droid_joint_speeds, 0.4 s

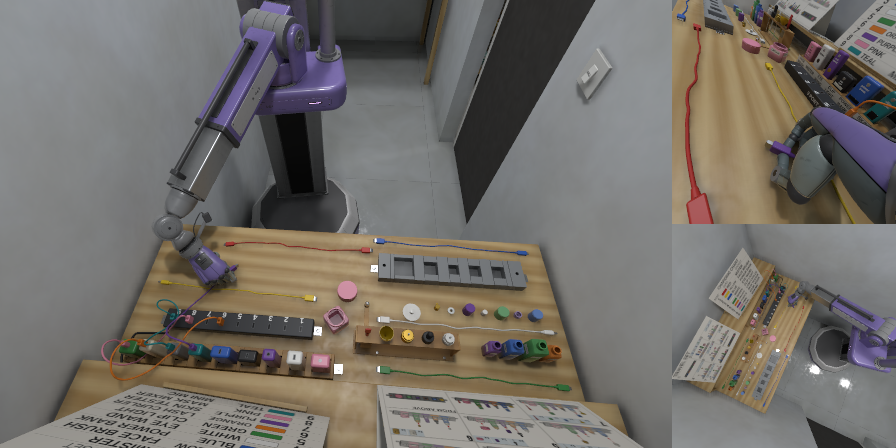R joints 30 71 160 42 -71 -75, 630 -186 -5, -14 20 -97, 81 58 0, 0, tips 18 37 103, 19 57 103, 7 33 78, -8 29 71, -17 30 61. Torso joints 692. Base. Camera 1076 106 891, -55 3 -83, 9 100 -2

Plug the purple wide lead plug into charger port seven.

[-0.10, 0.10, 0.010, -0.41, -0.11, 0.11, 1.00, -0.002, -0.003, -0.001, -0.003, 0.003, 0.003, 0.000, 0.000, -0.012, 0.001, -0.001, -0.011, -0.002, 0.002, -0.007, 0.000, 0.000, 0.000, 0.000]
